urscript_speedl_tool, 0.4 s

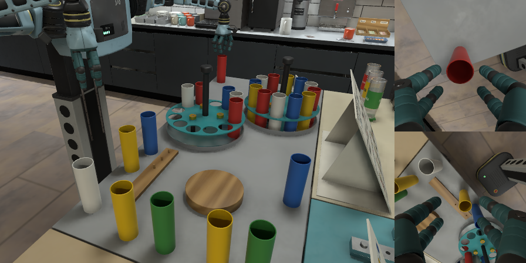R -282 263 733, 0 100 0, -44 0 90, 54, tips 18 -35 131, 19 35 131, -19 35 131, -19 -35 131. L 140 407 1615, 0 100 0, -71 0 -71, 54, tips 18 35 130, 19 -35 131, -19 -35 131, -19 35 131. Base. Camera 593, 0 50 87, 100 0 0

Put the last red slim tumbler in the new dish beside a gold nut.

speedl(in_tool([0.000, 0.000, 0.000, 0.00, 0.00, 0.00]), a=5) # right
rq_move(132) # right
set_thumb([0.000, 0.000, 0.000]) # right
set_index([0.000, 0.000, 0.000]) # right
set_middle([0.000, 0.000, 0.000]) # right
set_ring([0.000, 0.000, 0.000]) # right
speedl(in_tool([0.000, -0.001, 0.076, 0.00, 0.00, 0.00]), a=5) # left
rq_move(131) # left
set_thumb([0.000, 0.000, 0.000]) # left
set_index([0.000, 0.000, 0.000]) # left
set_middle([0.000, 0.000, 0.000]) # left
set_ring([0.000, 0.000, 0.000]) # left
set_base([0.000, 0.000, 0.000])
